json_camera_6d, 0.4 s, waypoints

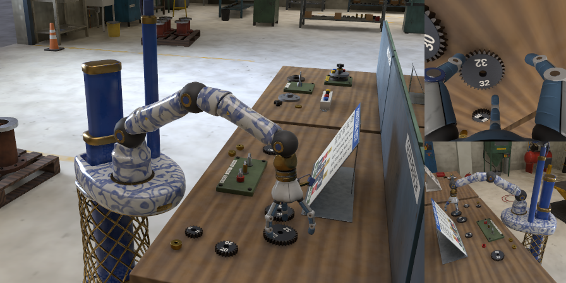R 222 246 1397, 9 96 28, 2 28 -96, 115, tips 0 -66 147, 57 33 147, -57 33 147. Base. Camera 1648, 1 -93 -37
{"arm": {"position": [0.222, 0.246, 1.397], "rotation": [0.996, -0.090, -0.005, 0.020, 0.279, -0.960], "gripper": 0.115, "thumb": [0.000, -0.066, 0.147], "index": [0.057, 0.033, 0.147], "middle": [-0.057, 0.033, 0.147]}, "base": [0.000, 0.000, 0.000]}

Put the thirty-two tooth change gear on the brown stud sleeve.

{"arm": {"position": [0.202, 0.241, 1.412], "rotation": [0.988, -0.042, 0.147, 0.153, 0.357, -0.922], "gripper": 0.116, "thumb": [0.000, -0.065, 0.147], "index": [0.058, 0.033, 0.147], "middle": [-0.057, 0.032, 0.147]}, "base": [0.000, 0.000, 0.000]}
